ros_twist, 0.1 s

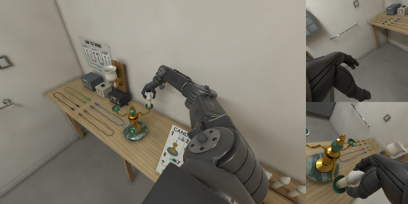R 519 -573 1060, -3 -1 -100, 90 43 -3, 39, tips 12 13 104, 20 65 106, 5 65 105, -9 35 53, -18 33 48. L 403 300 1098, 0 -27 -96, -100 -1 0, 65, tips 13 -1 104, 20 -78 106, 5 -78 105, -8 -34 55, -18 -33 50. Base. Head -53 41. Camera 104 -68 1594, 45 -60 -66, -79 -61 0

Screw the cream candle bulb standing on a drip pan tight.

right_twist: {linear: {x: 0.000, y: 0.000, z: 0.000}, angular: {x: 0.00, y: 0.00, z: 0.00}}
right_gripper: {position: 0.038}
right_thumb: {thumb_x: 0.000, thumb_y: 0.000, thumb_z: 0.000}
right_index: {index_x: 0.000, index_y: 0.000, index_z: 0.000}
right_middle: {middle_x: 0.000, middle_y: 0.000, middle_z: 0.000}
right_ring: {ring_x: 0.000, ring_y: 0.000, ring_z: 0.000}
right_little: {little_x: 0.000, little_y: 0.000, little_z: 0.000}
left_twist: {linear: {x: 0.004, y: 0.001, z: -0.001}, angular: {x: 0.00, y: 0.00, z: 0.00}}
left_gripper: {position: 0.065}
left_thumb: {thumb_x: 0.000, thumb_y: 0.000, thumb_z: 0.000}
left_index: {index_x: 0.000, index_y: 0.000, index_z: 0.000}
left_middle: {middle_x: 0.000, middle_y: 0.000, middle_z: 0.000}
left_ring: {ring_x: 0.000, ring_y: 0.000, ring_z: 0.000}
left_little: {little_x: 0.000, little_y: 0.000, little_z: 0.000}
cmd_vel: {linear: {x: -0.001, y: -0.001}, angular: {z: -0.01}}
head: {pan: 0.00, tilt: 0.00}
